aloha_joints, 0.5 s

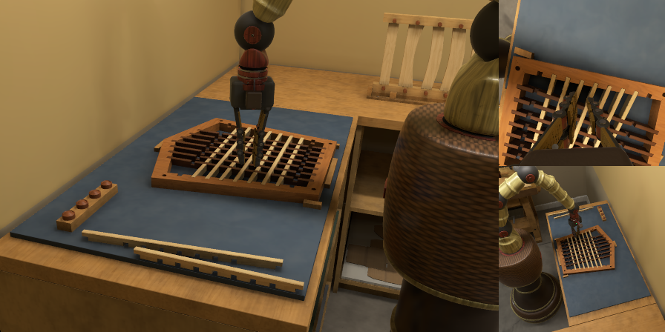R joints -13 13 41 99 -2 28 -102, 508 103 90, 0 -2 -100, 90 44 -1, 19. Torso joints 249. Base. Camera 181 1062 537, 29 -86 -42, -94 -34 4
[-0.219, 0.230, 0.708, 1.720, -0.033, 0.482, -1.776, 0.15, 0.249, 0.000, 0.000, 0.000]

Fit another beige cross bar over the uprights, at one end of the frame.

[-0.520, 0.301, 0.675, 1.633, -0.004, 0.530, -2.066, 0.15, 0.249, 0.000, 0.000, 0.000]
